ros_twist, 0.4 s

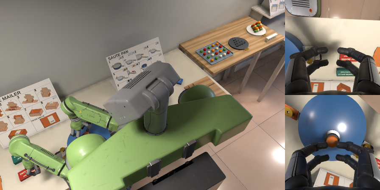R 491 207 953, 0 0 -100, -58 82 0, 17, tips 19 -17 130, 18 16 131, -18 15 131, -18 -16 131. L 388 457 958, 0 0 -100, -7 100 0, 21, tips 18 19 130, 18 -18 130, -18 -17 130, -18 18 130. Base. Camera -247 170 2041, 58 -27 -77, -46 -89 -3

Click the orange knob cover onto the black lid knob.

right_twist: {linear: {x: 0.000, y: -0.001, z: -0.035}, angular: {x: 0.00, y: 0.00, z: 0.00}}
right_gripper: {position: 0.005}
right_thumb: {thumb_x: 0.000, thumb_y: 0.011, thumb_z: 0.000}
right_index: {index_x: 0.000, index_y: -0.013, index_z: 0.001}
right_middle: {middle_x: 0.000, middle_y: -0.014, middle_z: 0.000}
right_ring: {ring_x: 0.000, ring_y: 0.014, ring_z: 0.000}
left_twist: {linear: {x: -0.001, y: -0.001, z: 0.001}, angular: {x: 0.00, y: 0.00, z: 0.00}}
left_gripper: {position: 0.021}
left_thumb: {thumb_x: 0.000, thumb_y: 0.000, thumb_z: 0.000}
left_index: {index_x: 0.000, index_y: 0.000, index_z: 0.000}
left_middle: {middle_x: 0.000, middle_y: 0.000, middle_z: 0.000}
left_ring: {ring_x: 0.000, ring_y: 0.000, ring_z: 0.000}
cmd_vel: {linear: {x: 0.000, y: 0.000}, angular: {z: 0.000}}
